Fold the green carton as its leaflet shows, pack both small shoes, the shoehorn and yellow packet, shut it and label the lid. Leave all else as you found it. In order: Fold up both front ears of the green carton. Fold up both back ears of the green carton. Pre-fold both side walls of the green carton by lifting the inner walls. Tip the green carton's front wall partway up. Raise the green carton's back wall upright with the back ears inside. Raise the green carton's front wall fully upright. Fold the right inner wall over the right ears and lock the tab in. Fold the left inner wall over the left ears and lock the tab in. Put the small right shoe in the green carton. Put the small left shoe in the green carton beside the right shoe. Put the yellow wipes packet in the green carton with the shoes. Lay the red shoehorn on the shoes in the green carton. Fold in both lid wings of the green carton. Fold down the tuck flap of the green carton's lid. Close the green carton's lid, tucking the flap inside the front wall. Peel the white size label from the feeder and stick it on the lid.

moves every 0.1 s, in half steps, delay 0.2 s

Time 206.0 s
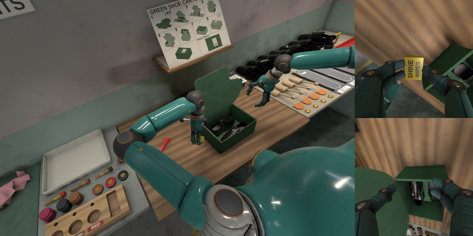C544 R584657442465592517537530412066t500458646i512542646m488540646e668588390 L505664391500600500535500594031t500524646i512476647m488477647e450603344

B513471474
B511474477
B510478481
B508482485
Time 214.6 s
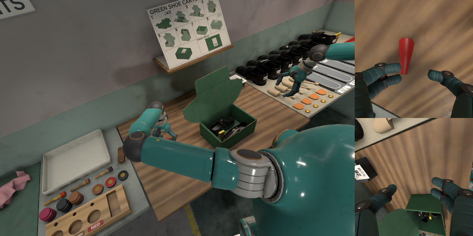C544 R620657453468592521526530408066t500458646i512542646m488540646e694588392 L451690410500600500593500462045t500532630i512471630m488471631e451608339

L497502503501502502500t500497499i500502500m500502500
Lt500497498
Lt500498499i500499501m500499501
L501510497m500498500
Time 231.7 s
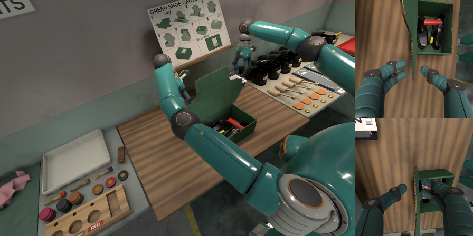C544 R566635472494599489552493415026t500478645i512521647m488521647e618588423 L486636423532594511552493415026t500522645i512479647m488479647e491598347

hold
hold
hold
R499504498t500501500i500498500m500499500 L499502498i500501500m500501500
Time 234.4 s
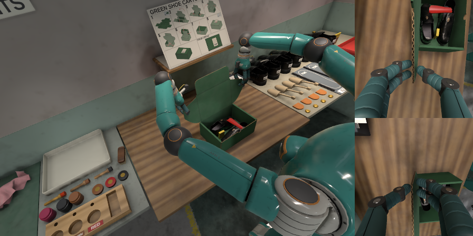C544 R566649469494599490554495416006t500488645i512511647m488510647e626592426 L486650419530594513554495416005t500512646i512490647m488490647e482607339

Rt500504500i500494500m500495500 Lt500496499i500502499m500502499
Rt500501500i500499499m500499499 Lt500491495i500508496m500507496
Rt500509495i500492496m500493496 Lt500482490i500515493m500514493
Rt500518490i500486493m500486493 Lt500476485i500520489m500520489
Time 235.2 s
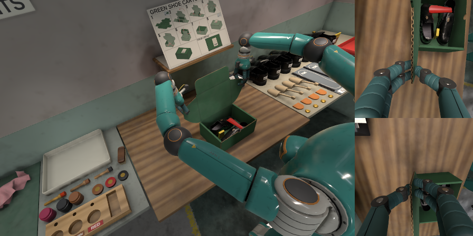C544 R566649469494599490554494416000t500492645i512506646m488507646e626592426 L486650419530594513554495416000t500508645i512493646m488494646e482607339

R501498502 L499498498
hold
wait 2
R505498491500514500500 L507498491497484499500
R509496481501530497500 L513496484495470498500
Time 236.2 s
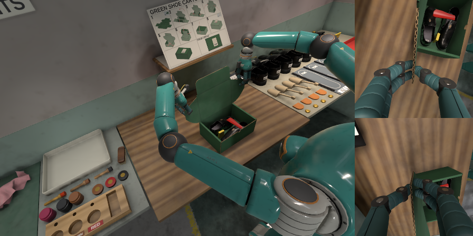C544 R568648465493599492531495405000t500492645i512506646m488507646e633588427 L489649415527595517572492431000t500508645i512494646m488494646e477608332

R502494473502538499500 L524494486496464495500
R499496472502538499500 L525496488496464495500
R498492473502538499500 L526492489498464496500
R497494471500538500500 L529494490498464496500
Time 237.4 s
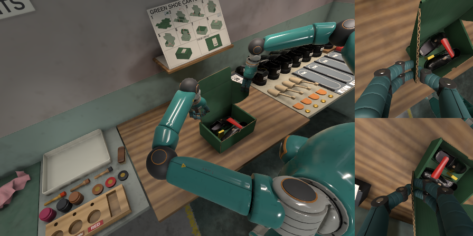C544 R568648448491599505449500414000t500492645i512506646m488506646e644576424 L505649408513593534599485505000t500508645i512494646m488494646e471606319

R499514460510534509500 L538516482513466501500e495498487
R497514462510536509500 L537516485515466500500
R493512466509536511500 L535512490516468498500
R492514469509536511500 L532516493516468496500m500517492
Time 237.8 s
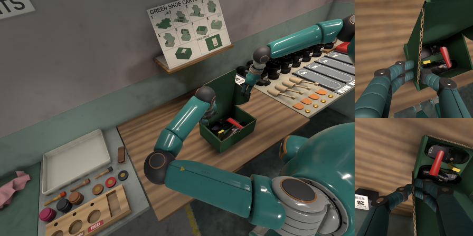C544 R568650440487598516429502430000t500492644i512506646m488506646e646571422 L513651405502589546595484527000t500509645i512494646m488495646e470606316

R489512472510536513500 L530514499516468498500
R489514474510534513500 L528516499517468499500
R496520476515526515500 L527522493523476504500
R505528474523516519500 L523530486528486510500
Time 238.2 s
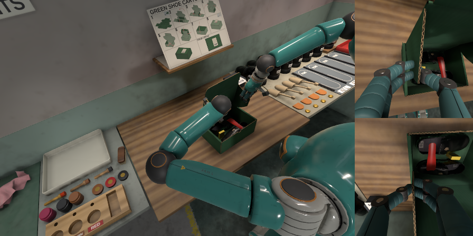C544 R565653434484595526413499451000t500492644i512506646m488506646e644569420 L519655404491583556586478546000t500509645i512494646m488494646e471610319

R514532477528502516500e497498499 L515534479527498517500
R519534483529490514500e499506503 L505536476524508522500
R521530489528482510500 L500532478520514522500
R519524494524482505500 L496526480513516521500
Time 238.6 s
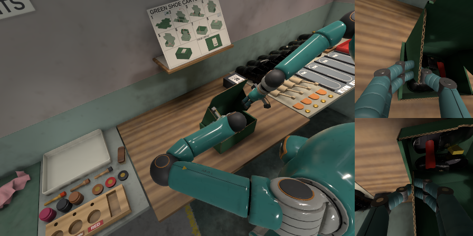C544 R568659429474586544412497453000t500492644i512506646m488506646e644569420 L523661400481569570587479545000t500509645i512494646m488494646e471618319

R512514497514488503500 L497514488508512514500t500476486i500517492
hold
hold
L502502499
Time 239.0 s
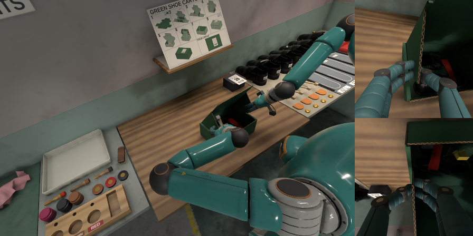C544 R570663429467579551416500445000t500492644i512506646m488506646e645572422 L522664398479561576592485536000t500509645i512494646m488494646e470621315

hold
Rt500517491i500486494m500487494
Rt500506497i500495498m500495498
Rt500499500i500501500m500501500
Rt500498500i500502500m500502500
Rt500497500i500503500m500503500
Rt500496500i500504500m500504500
Rt500493500i500507500m500507500
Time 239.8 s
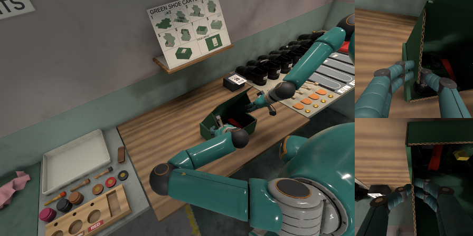C544 R570663429467579551416500445001t500489645i512508647m488508646e645572422 L522664397479561576592485537000t500509645i512494646m488494646e470622315

Ri500507500
Rt500497500i500505500m500505500
hold
hold
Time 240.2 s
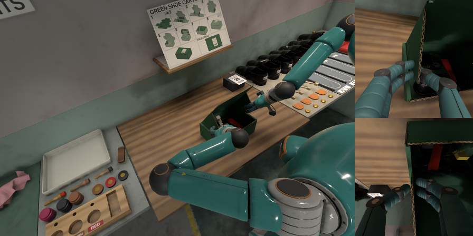C544 R570663429467579551416500445014t500483645i512514646m488514646e645572422 L522664397480562576592485536000t500509645i512494646m488494646e470622315

hold
R513496479t500491500i500509500m500509500
R526492457t500482500i500518500m500518500
R528488447498504501500t500475500i500525500m500525500
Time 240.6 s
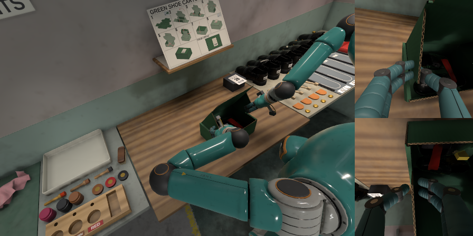C544 R571662427467579551416500445018t500482645i512517647m488517646e646571422 L522664397480562576592485536000t500509645i512494646m488494646e470622315

R520486444496508502500t500479500i500522500m500522500
R501480439489516505500e468478485
R480476437483524507500
R469472435480530508500 L500500500
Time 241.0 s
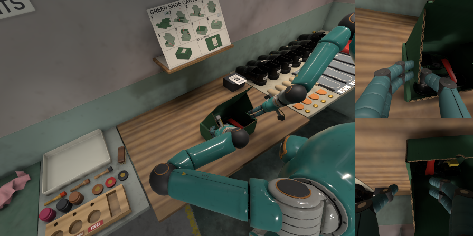C544 R575659415468581550413497451067t500457645i512541647m488541647e643569420 L522664397479562576592486537000t500509645i512494646m488494646e470622315

R465472436478530509500
R464466439478530509500
R461460442478530509500 Lt500475485i500516492
R456456447478532509500
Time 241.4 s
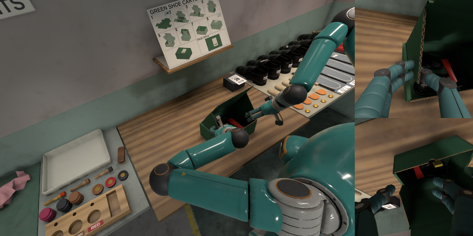C544 R568653401473586543405485472071t500455645i512544647m488544646e633564416 L522664397480562576592485536000t500509645i512494646m488494646e470621315

R454454452480530508500e467474472
R452452457480530508500e473476476
R450448462478530509500e478480479 Le499494503
R448446469477530507500
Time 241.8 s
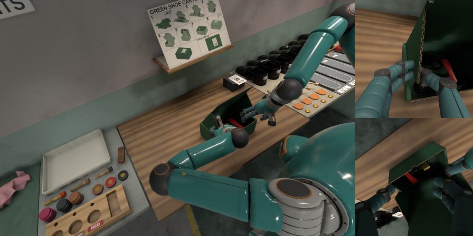C544 R559643390477591535403476498071t500455645i512544647m488544646e626558411 L522664398479561576592485536000t500509645i512494646m488494646e470621315

R444436475480530508500 L501496502500500500500
R446442483478530509500
R442440491479530511500
R441438505479532511500
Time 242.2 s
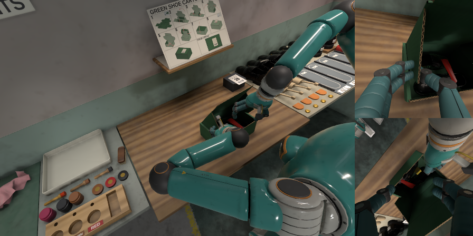C544 R547631384478594525407472524071t500455645i512544647m488544646e622556407 L522664397479562576592486537000t500509645i512494646m488494646e470620316

R441440515480530508500
R440444529480530508500e482500492
R442450543480530508500
R449460560480530510500
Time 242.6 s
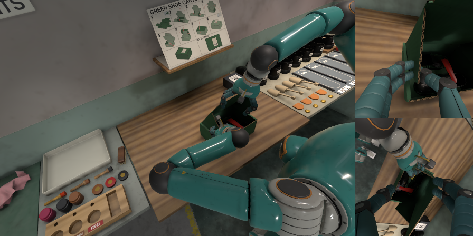C544 R534618386476596515417472549071t500455645i512544647m488544646e618556405 L522664397479562576592486537000t500509645i512494646m488494646e470621316

R457470574480530510500
R467486583478532509500
R475500586480530508500e498530520
R484510582482528509500e504526520
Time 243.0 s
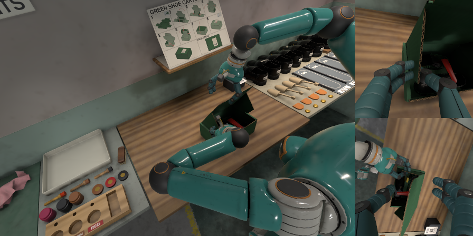C544 R524611401472596505433477571071t500455645i512544647m488544646e615561408 L522664397479562576592486537000t500509645i512494646m488494646e470621316

R488510572486524508500
R496510543491514504500
R500504515
hold
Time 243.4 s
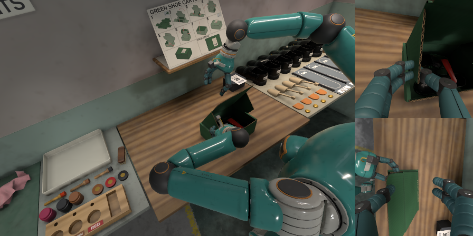C544 R522613415468595499447483583071t500455645i512544647m488544646e615566412 L522664398479562576592486537000t500509645i512494646m488494646e470620316

Lm500516493
R499504498
R503524492503500501500
R507544484
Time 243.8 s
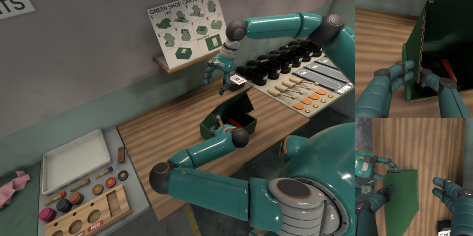C544 R522613415468595499447483583071t500455645i512544647m488544646e615566412 L522664397479562576592486537000t500509645i512494646m488494646e470620316

R509544481
R513536479
R516532476497500499500
R517532473495500498500
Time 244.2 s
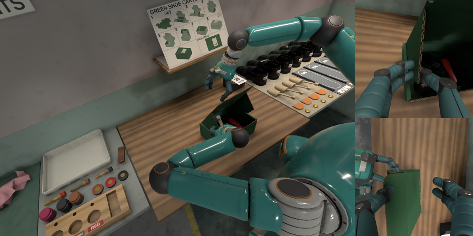C544 R524621411467595500447482583071t500455645i512544647m488544646e618568414 L522664397479562576592486537000t500509645i512494646m488494646e470620316

R519542473494500496500t500498501e505506507
R518554471491500495500e503510507
R515566479491500493500t500495501
R508570488491498493500
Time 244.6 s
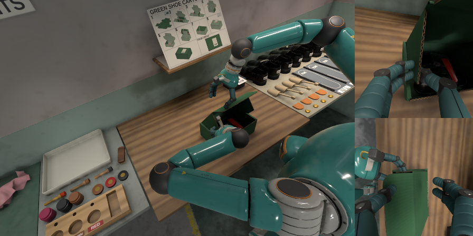C544 R527630406470595496447487584068t500458645i512544647m488544646e619570416 L522665397479562576592486537000t500509645i512494646m488494646e470621316

R500572500491500493500t500494500
R493570509491500495500t500494500 Lt500475484i500515493m500518491
R485566521493500494500
R481560532e471540503
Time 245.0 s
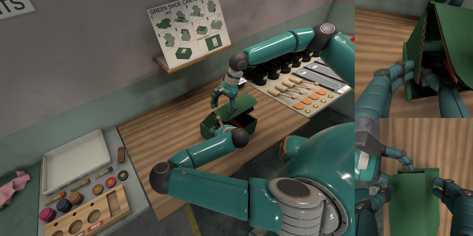C544 R528643405474596489446496584073t500454645i512544647m488544646e617578419 L522665398479562576592486537000t500509645i512494646m488494646e470621316

R477546538503500503500e478526500
R479534539509500507500
R502518532503500501500t500500501
R529508523491500493500t500502501
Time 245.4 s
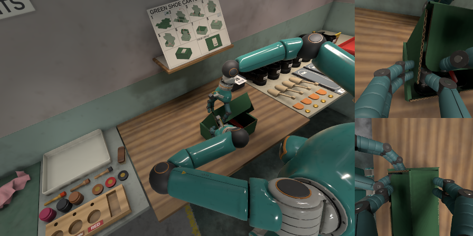C544 R523652412474596489446495584075t500451645i512544647m488544646e613584419 L522664398479562576592486537000t500509645i512494646m488494646e470621316

R543500521485500489500
R545496520482500488500t500505500
R544496519482500488500t500506500
R539496516483498490500t500506500
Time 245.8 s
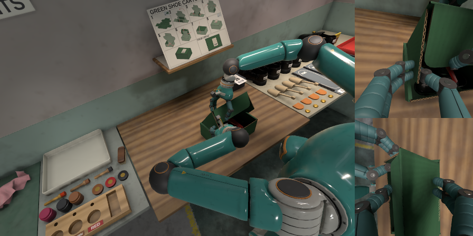C544 R531653416480596480447507584076t500451646i512544647m488544646e616587422 L522664398479562576592486537000t500509645i512495646m488494646e470620316

R527498513489498494500t500503500i500499500m500498500
Rt500504500i500496500m500493500
Rt500505500i500495500m500490500
hold
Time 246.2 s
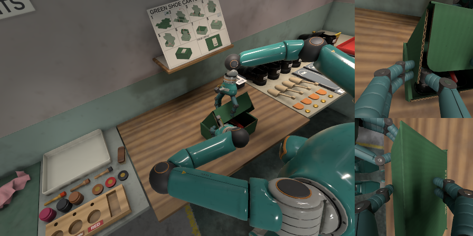C544 R536652417485595471446516583076t500453646i512544647m488547646e619589423 L522664398480562576592486536000t500509645i512495646m488494646e470620316

Lt500480489i500511496m500513495
R506502504498502496500 Lt500493497i500504499m500504499
R509502505 Lt500501500i500499500m500499500
R509502507497502497500 Lt500502500i500498500m500498500
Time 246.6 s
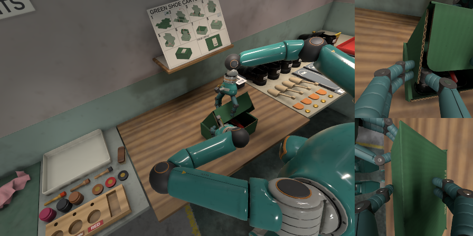C544 R536652418485595471446516583074t500453646i512542647m488546646e619589423 L523664398480562576592486536000t500510645i512495646m488494646e470620316

R509502507m500492500 L499500498t500502499i500496500m500496500
Rm500493500 L503498490500502500500t500502499i500495500m500495500
R506502504498500496500m500494500 L508498482500504500500t500505499i500491500m500491500
Ri500499500m500495500 L511496478500506500500t500505499
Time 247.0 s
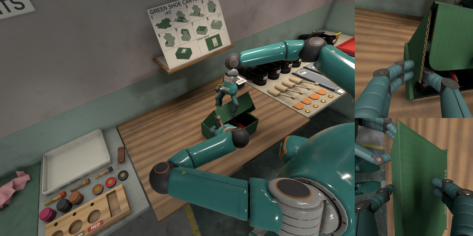C544 R537652418485594470447518583073t500453646i512541647m488544646e619590424 L523664397480562576592485536007t500516646i512492646m488491646e470620316

Rt500504499i500501500m500496500 L518496480500508500500i500494501e502550480
R503504503m500497500 L519494483500508500500t500502499i500496501e516622465
R504508500502502499500t500503500 L517492489500508500500t500499500e544674460
R506510498505502502500t500502500i500501500 L497492488497504499500t500498500m500499500e573692453
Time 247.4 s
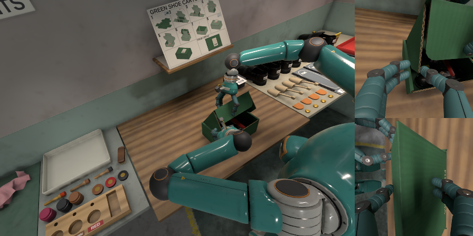C544 R537652418486594470447518583073t500453645i512541647m488545646e619590423 L527663393485562577594485531019t500520645i512484646m488484646e471632311

R507512495506500504500m500497500 L484492487497502499500e605684461
R507512495505500502500t500502500 L484492487496504500500e631664481
R507512497505502502500 L483496485495502498500e651638499
R507512497505502502500 L484498487496502500500e653604515
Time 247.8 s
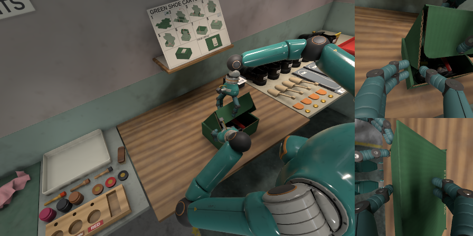C544 R538654417483595475446513583074t500452645i512542647m488545646e621589424 L525661390489564576595485527018t500519645i512483647m488483646e491670304

R507514495506500504500e511490500 L487500488496502500500e648572528
R510520492513500505500t500503500m500497501 L481496480488508496500e589530533
R514528486522502511500 L466488469482514492500e478482520
R515536483526502515500i500499500 L456484466479516491500e394450496
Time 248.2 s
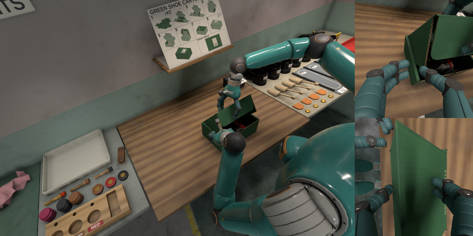C544 R539656416479596481446505584074t500452645i512542647m488545646e624586424 L522661386493569572595484525018t500518645i512483647m488483646e519686308

R517542482526500515500 L456486466477514492500e380440482
R515542485526500515500 L469486478484510493500e420452485
R514544488526502515500 L488494492
R513544488524502516500
